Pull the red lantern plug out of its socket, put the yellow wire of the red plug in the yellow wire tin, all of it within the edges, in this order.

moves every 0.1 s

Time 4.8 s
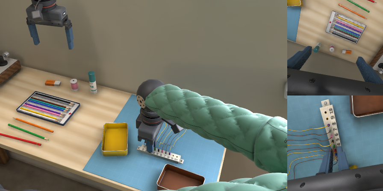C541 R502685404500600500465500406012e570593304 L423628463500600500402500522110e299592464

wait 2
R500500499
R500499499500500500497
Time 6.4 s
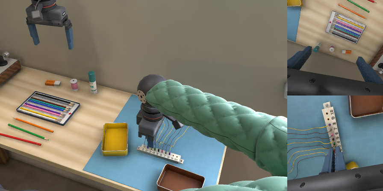C541 R503680404499600500465500406004e569593302 L423628463500600500402500522110e298592464

R499488499
hold
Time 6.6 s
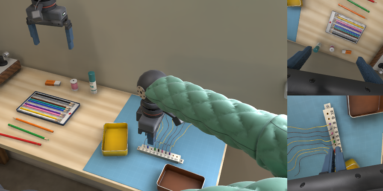C541 R503677404499600500465500406004e569592301 L423628463500600500402500522110e299592464

hold
hold
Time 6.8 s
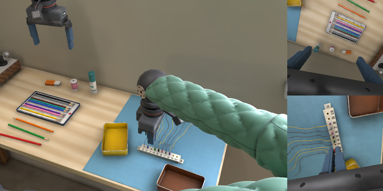C541 R503677404499600500465500406004e569592301 L423628463500600500402500522110e299592464

R499495500
R500488501
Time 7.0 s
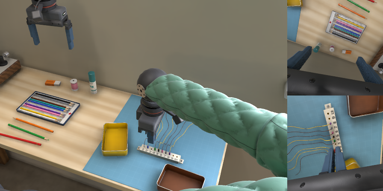C541 R503675404499600500465500406004e569592301 L423628463500600500402500522110e299592464

R501481503
R501476505
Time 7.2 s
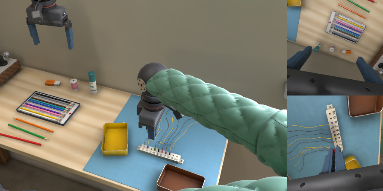C541 R503671405500600500465500406004e568590301 L423628463500600500402500522110e299592464

R501469506
R502463507
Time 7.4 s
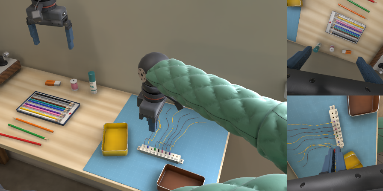C541 R504664407500600500465500406004e567587300 L423628463500600500402500522110e299592464

R503457508
R503452509
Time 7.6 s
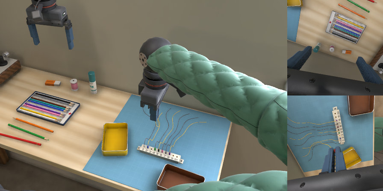C541 R505653409499600500465500406004e565583299 L423628463500600500402500522110e299592464

R498454508
R493459507
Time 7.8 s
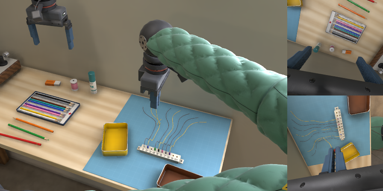C541 R504643411500600500465500406004e563578299 L423628463500600500402500522110e299592464

R488464505
R484468504
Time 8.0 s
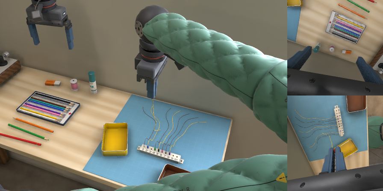C541 R501636412500600500465500406004e560573300 L423628463500600500402500522110e299592464

R478475502
R473480500
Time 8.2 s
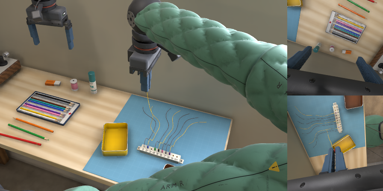C541 R496630413500600500465500406004e557567301 L423628463500600500402500522110e299592464

R467484498
R464489497500500500500
